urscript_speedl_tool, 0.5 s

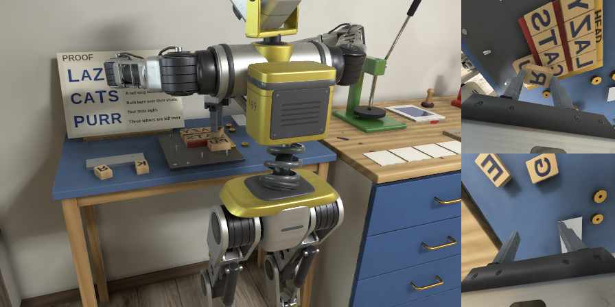R 145 414 1363, 0 100 0, -97 0 -24, 74. L -41 408 1144, 1 100 0, 28 0 96, 49. Base. Camera 490, 1 41 91, 100 -1 0

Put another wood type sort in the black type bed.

speedl(in_tool([0.000, 0.000, 0.000, 0.00, 0.00, 0.00]), a=5) # right
rq_move(84) # right
speedl(in_tool([0.057, -0.085, 0.006, -0.01, -0.01, -1.06]), a=5) # left
rq_move(165) # left
set_base([0.000, 0.000, 0.000])
